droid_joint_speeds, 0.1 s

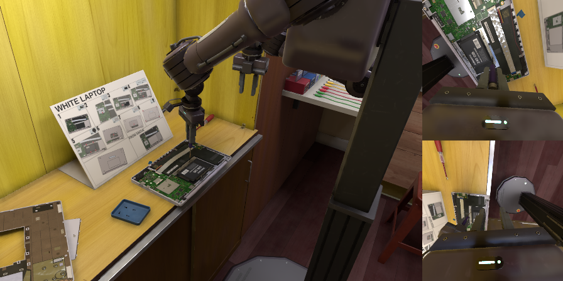R joints -21 5 -12 132 -1 -110 94, 322 -172 1047, 0 -1 -100, -99 -16 0, 32. L joints 50 1 -80 51 -68 -35 9, 456 -24 878, 0 0 -100, 86 -50 0, 15. Torso joints 936. Base. Camera -99 800 1501, 42 -73 -54, -85 -52 5

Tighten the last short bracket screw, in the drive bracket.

[0.00, 0.00, 0.00, 0.00, 0.00, 0.00, 0.00, 0.71, -0.25, -0.03, 0.53, -0.09, -0.02, -0.43, 1.56, 1.00, 0.001, 0.000, 0.000, 0.00]
